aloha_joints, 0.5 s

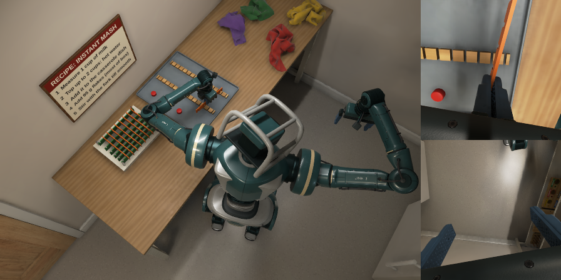R joints 6 115 17 117 124 -98 32, 313 -365 1160, 0 0 -100, 0 100 0, 110. L joints 46 60 -47 114 -108 101 14, 406 298 911, 0 0 -100, -49 -87 0, 3. Torso joints 401. Base. Camera -414 -3 2379, 38 14 -91, 27 -96 -3
[0.804, 1.046, -0.821, 1.984, -1.880, 1.758, 0.252, 0.02, 0.113, 2.014, 0.300, 2.042, 2.159, -1.711, 0.556, 1.00, 0.401, 0.000, 0.000, 0.000]

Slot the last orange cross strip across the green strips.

[0.573, 1.570, -0.774, 2.153, -1.680, 1.407, -0.238, 0.00, 0.114, 2.012, 0.298, 2.043, 2.157, -1.710, 0.557, 1.00, 0.402, 0.000, 0.000, 0.000]
